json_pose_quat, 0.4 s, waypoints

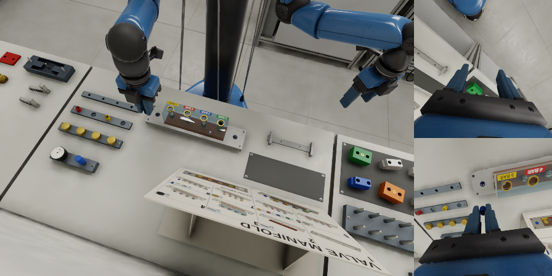R 475 -81 961, 5 -1 -100, -1 100 -1, 14. L 249 494 966, 0 0 -100, -57 82 0, 64. Base. Camera 783 180 1534, -43 -11 -90, -30 95 3
{"right": {"position": [0.475, -0.081, 0.961], "rotation": [0.025, -0.004, 1.000, -0.004], "gripper": 0.014}, "left": {"position": [0.249, 0.494, 0.966], "rotation": [0.000, 0.301, -0.954, 0.000], "gripper": 0.064}, "base": [0.000, 0.000, 0.000]}

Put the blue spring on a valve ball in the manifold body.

{"right": {"position": [0.446, 0.032, 0.966], "rotation": [0.056, -0.003, 0.998, -0.002], "gripper": 0.000}, "left": {"position": [0.248, 0.494, 0.966]}}
